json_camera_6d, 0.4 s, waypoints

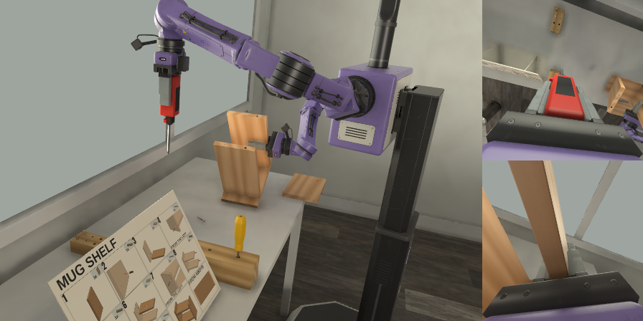R 43 -75 1558, -95 -15 26, 28 -75 59, 22. L -190 -164 1053, -9 93 35, 24 -32 92, 46. Base. Camera 1458, 7 -94 -34
{"right": {"position": [0.043, -0.075, 1.558], "rotation": [-0.107, -0.640, -0.761, 0.283, -0.753, 0.594], "gripper": 0.022}, "left": {"position": [-0.190, -0.164, 1.053], "rotation": [-0.966, -0.168, 0.198, 0.244, -0.320, 0.916], "gripper": 0.046}, "base": [0.000, 0.000, 0.000]}

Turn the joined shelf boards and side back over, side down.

{"right": {"position": [0.062, -0.051, 1.633], "rotation": [0.002, -0.860, -0.510, 0.312, -0.484, 0.818], "gripper": 0.000}, "left": {"position": [-0.188, -0.166, 1.052], "rotation": [-0.966, -0.165, 0.199, 0.243, -0.318, 0.916], "gripper": 0.036}, "base": [0.000, 0.000, -0.001]}
